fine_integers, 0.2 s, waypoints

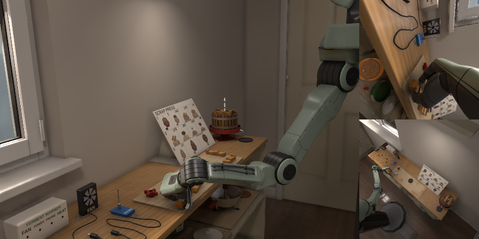R 387 517 837, 29 -63 -72, 91 42 0, 9, tips 19 35 148, 22 74 150, 8 53 81, -13 49 73. Camera -533 1279 1408, 75 -63 -22, -65 -76 -4
38704,51675,83716,13143,20575,-5328,942,1899,3477,14819,2199,7381,15011,822,5277,8111,-1342,4905,7252

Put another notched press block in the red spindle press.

39859,49828,85997,13160,20571,-5334,0,2069,5340,14319,2436,5575,14410,820,5274,7828,-1340,4977,7042
